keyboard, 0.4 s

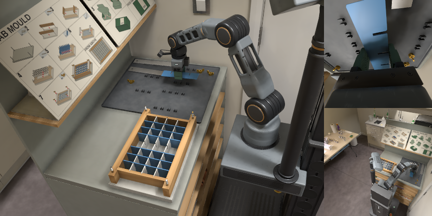R -5 899 1243, -2 100 -2, 28 2 96, 49. Base. Camera 968, -7 67 74, 99 10 0

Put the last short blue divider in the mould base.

> a20 r40 s81 e1 x10
